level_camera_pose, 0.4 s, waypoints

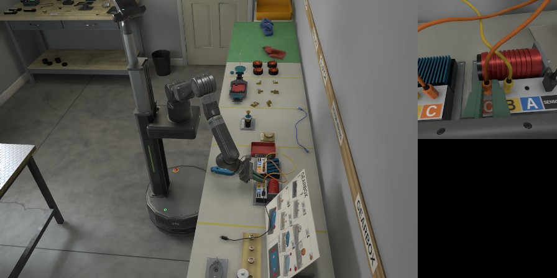R 203 1291 1244, 82 56 -11, -13 0 -99, 11. Base. Camera 1350, -3 63 78, 100 5 0
R551823561582556489487500401011 B500500500

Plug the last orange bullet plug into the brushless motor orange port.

R551823561581557489487499401021
